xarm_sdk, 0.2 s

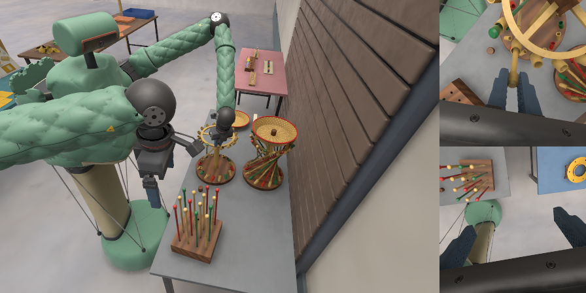R 496 -550 1446, 0 0 -100, 0 -100 0, 110. L 595 28 1084, -14 21 -97, 90 43 -4, 15. Base. Camera 631 -890 1868, -2 75 -66, 100 8 5
right.set_servo_cartesian([495.9, -549.9, 1446.3, -179.9, 0.1, 0.0])
right.set_gripper_position(850)
left.set_servo_cartesian([595.3, 27.6, 1083.7, -177.4, -14.3, 114.9])
left.set_gripper_position(112)
base.move(0.0, 0.0, 0.0)

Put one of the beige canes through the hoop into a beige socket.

right.set_servo_cartesian([495.6, -550.1, 1446.6, -180.0, 0.1, 0.0])
left.set_servo_cartesian([591.0, 35.0, 1072.5, -177.5, -14.4, 114.8])
left.set_gripper_position(58)
base.move(0.1, 0.0, 0.0)
